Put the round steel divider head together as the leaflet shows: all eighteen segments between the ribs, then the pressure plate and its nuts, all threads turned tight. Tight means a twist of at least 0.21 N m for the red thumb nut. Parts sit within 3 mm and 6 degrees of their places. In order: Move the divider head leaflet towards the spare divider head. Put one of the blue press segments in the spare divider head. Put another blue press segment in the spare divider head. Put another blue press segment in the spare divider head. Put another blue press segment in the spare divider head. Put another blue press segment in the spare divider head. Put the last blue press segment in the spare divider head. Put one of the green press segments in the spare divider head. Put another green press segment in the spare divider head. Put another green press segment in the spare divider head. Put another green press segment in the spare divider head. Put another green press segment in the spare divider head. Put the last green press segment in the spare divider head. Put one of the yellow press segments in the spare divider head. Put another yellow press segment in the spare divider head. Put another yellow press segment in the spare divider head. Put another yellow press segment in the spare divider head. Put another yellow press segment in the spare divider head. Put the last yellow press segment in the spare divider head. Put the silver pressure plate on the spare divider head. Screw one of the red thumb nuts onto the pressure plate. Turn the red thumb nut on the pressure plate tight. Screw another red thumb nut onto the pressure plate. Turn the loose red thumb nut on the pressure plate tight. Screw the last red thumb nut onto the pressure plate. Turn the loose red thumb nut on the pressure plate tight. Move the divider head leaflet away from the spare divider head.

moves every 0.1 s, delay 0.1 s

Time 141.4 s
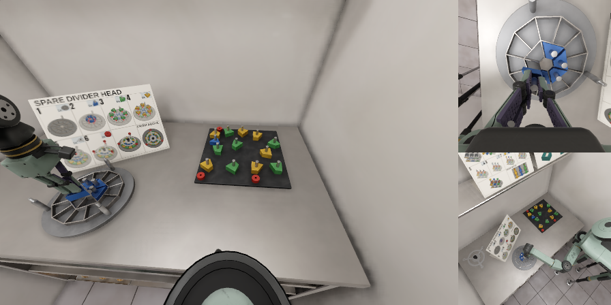C544 R380601314500600500483500598010e413559232

R500509500
hold
hold
hold
R500501500
R500504500500501500500
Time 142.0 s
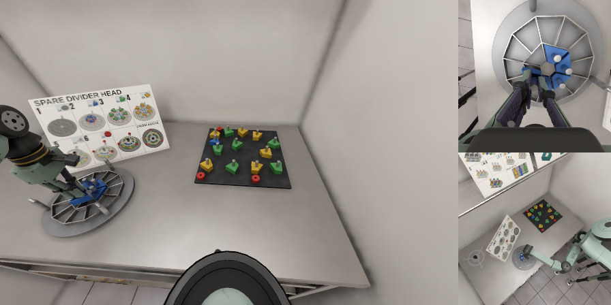C544 R379605314500600500483500599010e413562231

R500506500500502500500
R500506500500502500500
R501505500500502500500
R501506500
R500506500
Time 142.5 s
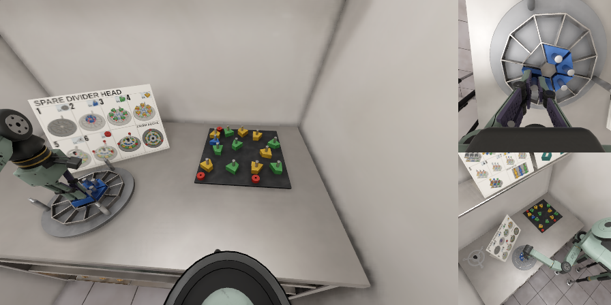C544 R380608314500600500486500599010e413563231

R500505500
R500505500
R500505500
R500505500
R500504500
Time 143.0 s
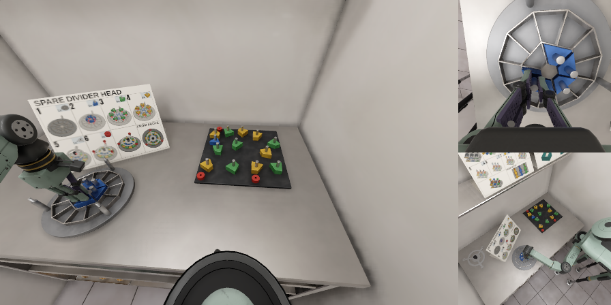C544 R380611314500600500486500599010e413564231

R500504500
R500503500
R500502500500500500510
hold
hold
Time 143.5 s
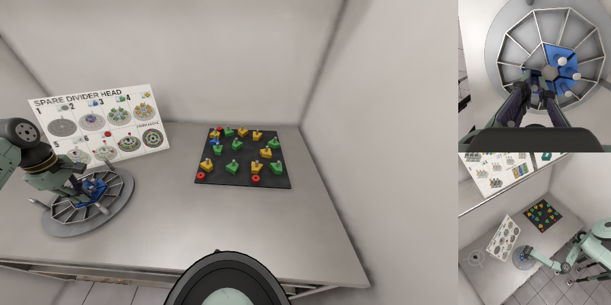C544 R380613314500600500486500599012e412565231

hold
hold
hold
R500491500
R500480500
R502466502
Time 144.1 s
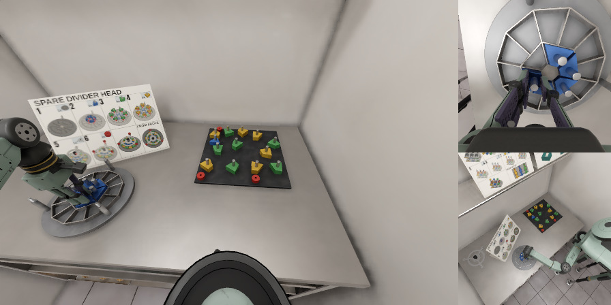C544 R380612314500600500486500599021e413565231

R507460505
R521472517
R537489529500501500500
R544499535500502500500
R546500536
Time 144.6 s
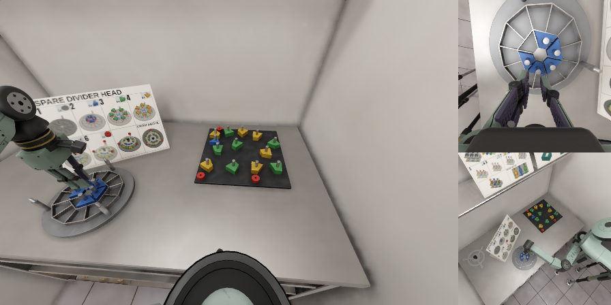C544 R388598320500600500486500599021e414557236

R545500535500501500500
R545500536500502499500
R545500536500502499500
R546500536500502500500
R545500535500502500500
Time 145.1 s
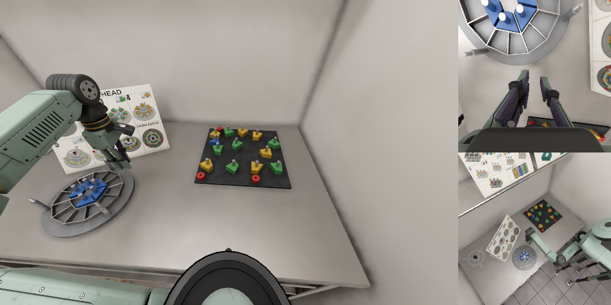C544 R412597340500600500490500599021e414555251

R545500535501502499500
R545500535501502499500
R545500535500502500500
R544500535500502500500
R544500535501502500500
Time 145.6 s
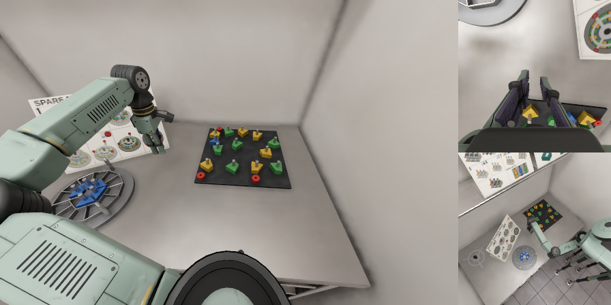C544 R436597359500600499493501600021e419553272

R546500536501502500500
R546501536501502500500
R545502535501502500500
R545503535
R545504535500501500500
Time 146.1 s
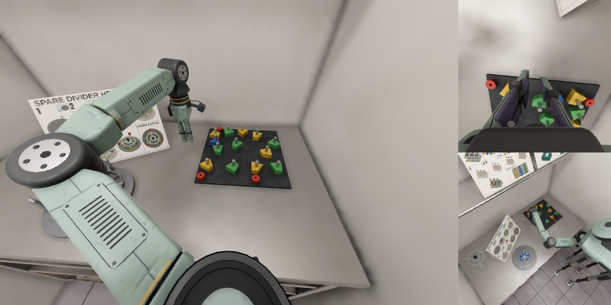C544 R460598377500600500497500600021e430552293

R543506534500502500500
R539509531
R532512526
R520513516
R511512509
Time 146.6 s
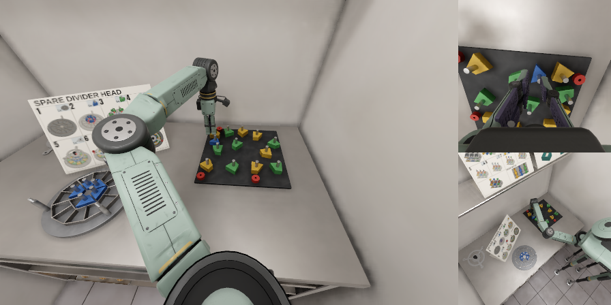C544 R482602395500600499499501600021e448555314

R503507504
hold
hold
hold
R499508499
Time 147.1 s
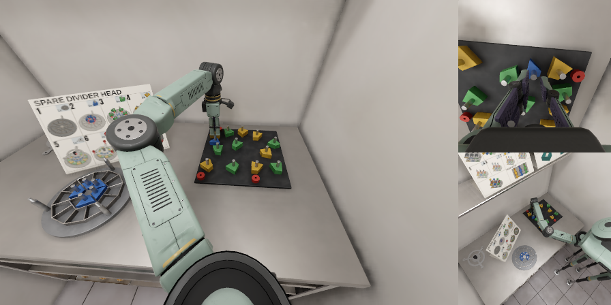C544 R483605397500600500499500600021e449556314

R498516499
R498519500
R499516500
R500512500
R500508500
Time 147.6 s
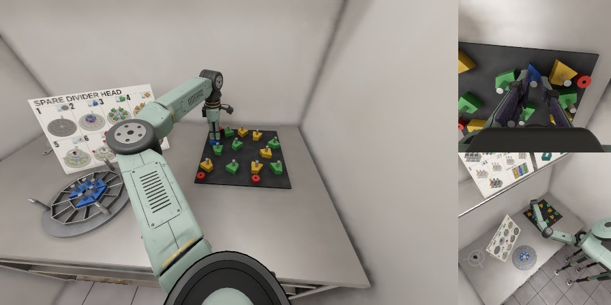C544 R483612396500600500499500600021e447559314

R500504500
hold
hold
R500500500500501500486
hold
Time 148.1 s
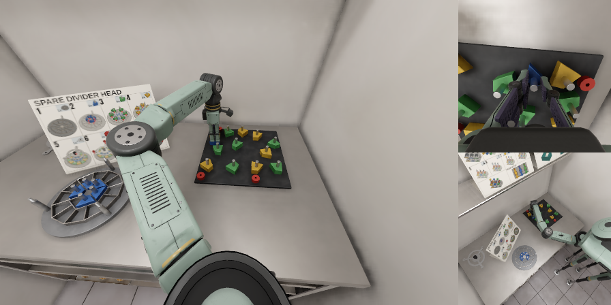C544 R483614396500600500499500600020e447561314

hold
hold
hold
hold
hold
